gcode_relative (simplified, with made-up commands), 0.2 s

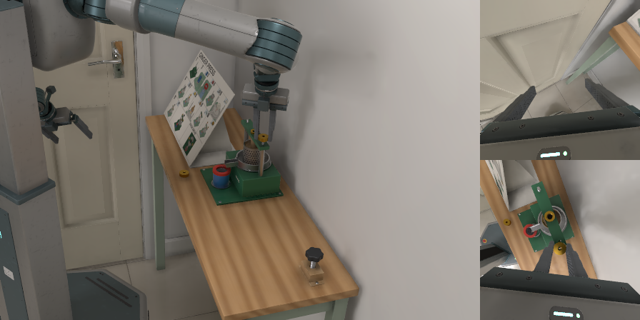R 437 -475 225, 16 8 -98, 41 -91 0, 31. L 317 284 -11, 58 6 -81, 47 -84 27, 128. Base. Camera -865 -1281 1059, 71 48 -52, 59 -81 5

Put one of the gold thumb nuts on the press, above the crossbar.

T1 G91 G1 X6.7 Y3.3 Z-1.9 A0.3 B0.0 C0.0 S26.6
